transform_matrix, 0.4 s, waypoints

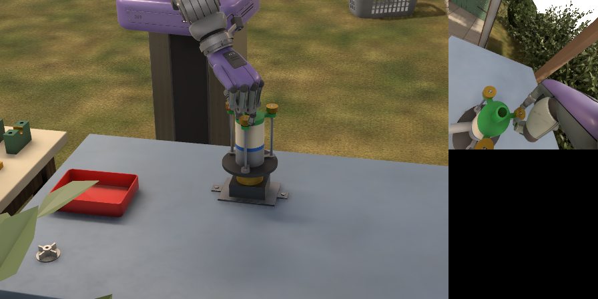R 605 409 1001, 0 -1 -100, 47 88 -1, 3, tips 16 31 121, 15 65 123, 7 33 79, -8 29 72, -16 31 62. Base. Camera 1735 777 1561, -83 -30 -47, -33 94 -2
matrix: -0.884 0.467 -0.001 0.605 0.467 0.884 -0.010 0.409 -0.003 -0.009 -1.000 1.001; gripper: 0.003; thumb: 0.016 0.031 0.121; index: 0.015 0.065 0.123; middle: 0.007 0.033 0.079; ring: -0.008 0.029 0.072; little: -0.016 0.031 0.062
base: 0.000 0.000 0.000

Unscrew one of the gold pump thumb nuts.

matrix: -0.901 -0.434 -0.002 0.605 -0.434 0.901 -0.003 0.409 0.003 -0.002 -1.000 1.000; gripper: 0.000; thumb: 0.016 0.046 0.116; index: 0.018 0.047 0.118; middle: 0.007 0.031 0.073; ring: -0.008 0.028 0.066; little: -0.016 0.030 0.059
base: 0.000 0.001 0.000
